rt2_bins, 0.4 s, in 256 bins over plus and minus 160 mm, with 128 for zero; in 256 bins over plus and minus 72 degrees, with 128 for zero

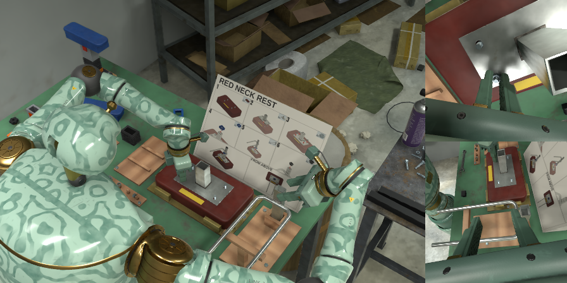R 470 -295 261, -7 74 -67, 100 9 -1, 47. L 460 69 69, 0 -1 -100, -59 -80 0, 12. Base. Camera -290 -664 1298, 54 44 -72, 61 -79 -2

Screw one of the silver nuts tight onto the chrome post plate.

0 128 128 128 128 128 128 147 128 128 128 129 128 43 255 128 128 128
